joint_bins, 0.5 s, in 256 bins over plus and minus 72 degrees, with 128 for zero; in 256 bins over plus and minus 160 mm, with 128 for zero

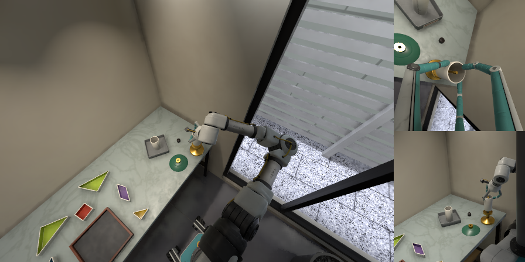R joints -13 90 41 126 -112 89 -59, 509 -446 207, 55 -30 -78, -7 -95 31, 45, tips 0 -35 199, 12 7 195, -33 20 200. Torso joints 260. Base. Camera 129 -63 975, 41 -42 -81, -72 -70 0

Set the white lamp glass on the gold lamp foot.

126 125 125 131 123 125 130 44 128 128 128 128 128 128 128 128 128 128 128 128 128
